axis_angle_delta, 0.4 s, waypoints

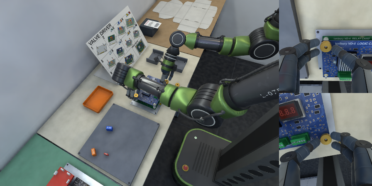R 456 -74 57, -1 -1 -100, -13 -99 1, 21, tips 0 -20 145, 12 18 145, -12 19 146. L 565 85 55, 1 2 -100, -10 -99 -2, 24, tips 0 21 145, 12 -20 146, -12 -19 146. Base. Camera 283 507 766, 30 -50 -81, -88 -46 -5

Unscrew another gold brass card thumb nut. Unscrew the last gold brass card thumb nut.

right position: 0.1 0.0 -0.7; rotation: 0.01 -0.01 -1.00 52.9; gripper: 2.6; thumb: 0.0 -0.2 0.0; index: 0.0 0.2 0.1; middle: 0.0 0.2 0.1
left position: -0.1 -0.1 -0.6; rotation: -0.01 0.01 -1.00 53.4; gripper: 2.5; thumb: 0.0 -0.1 0.1; index: 0.0 -0.1 0.0; middle: 0.0 -0.2 0.0
base: 0.0 0.0 0.0
